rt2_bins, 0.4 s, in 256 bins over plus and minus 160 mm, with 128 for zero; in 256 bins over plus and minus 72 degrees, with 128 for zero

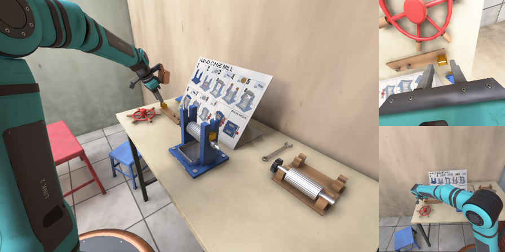R 730 283 71, 34 -14 -93, 38 93 0, 40. Camera 134 -351 448, 68 50 -54, 58 -81 -1

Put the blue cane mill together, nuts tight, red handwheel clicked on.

0 136 125 107 128 128 128 162
